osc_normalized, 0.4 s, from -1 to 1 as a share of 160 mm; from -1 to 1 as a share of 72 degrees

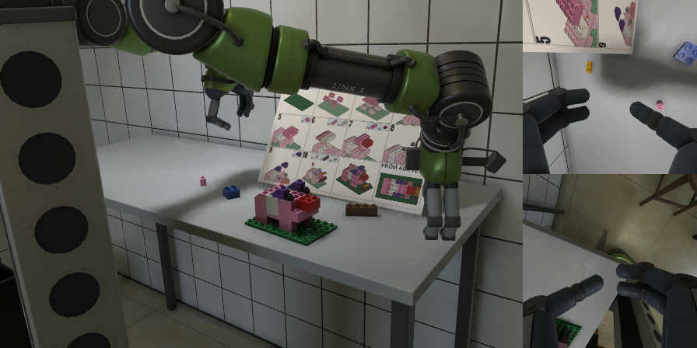R 367 -297 816, 0 0 -100, -66 -75 0, 14, tips 0 -16 129, 12 15 130, -12 15 130. L 373 313 892, 36 8 -93, -89 -26 -37, 45, tips 0 31 130, 12 -31 131, -12 -31 131. Base. Camera -187 -724 1138, 49 81 -31, 85 -53 -6

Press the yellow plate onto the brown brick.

[0.000, 0.000, 0.000, 0.000, 0.000, 0.000, 0.79, 0.000, 0.000, 0.000, 0.000, 0.000, 0.000, 0.000, 0.000, 0.000, 0.013, 0.081, 0.000, -0.164, -0.046, 0.445, 0.28, 0.000, 0.000, 0.000, 0.000, 0.000, 0.000, 0.000, 0.000, 0.000, 0.000, 0.000, 0.000]
